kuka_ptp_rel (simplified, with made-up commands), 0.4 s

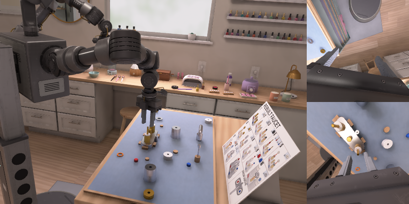R joints -1 109 -12 125 -68 8 -61, 310 -540 131, 0 0 -100, 10 -99 0, 36. L joints 147 -10 -132 99 -28 48 -156, 456 -20 299, 0 0 -100, 0 100 0, 110. Torso joints 786. Base. Camera -414 -1221 619, 69 62 -36, 69 -72 6

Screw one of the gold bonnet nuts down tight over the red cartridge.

R: PTP_REL {A1 0.77, A2 0.82, A3 0.21, A4 0.34, A5 -0.28, A6 1.05, A7 0.35}
L: PTP_REL {A1 0.08, A2 0.15, A3 0.04, A4 0.24, A5 0.01, A6 -0.13, A7 0.03}
